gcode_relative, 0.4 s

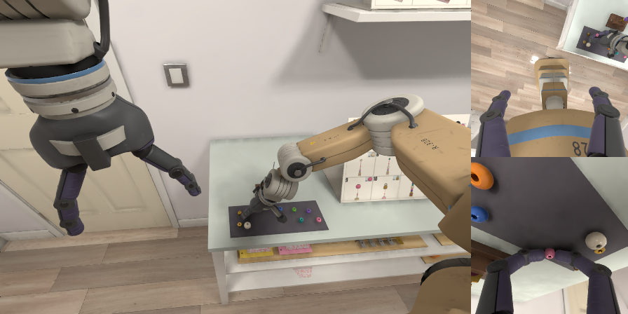R 429 -241 3, 36 11 -93, -30 96 0, 13, tips 0 -15 130, 0 15 131. L 284 23 384, 0 0 -100, 0 -100 0, 126, tips 0 75 146, 0 -74 147. Base. Camera 95 -35 607, 68 -29 -67, -40 -92 0

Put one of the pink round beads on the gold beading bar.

T1 G91 G1 X-0.3 Y0.0 Z-0.5 A0.0 B0.0 C0.0 S0.0
T1 M100 (thumb) 0.0 -0.1 -1.3
T1 M100 (index) 0.0 -2.4 -2.3
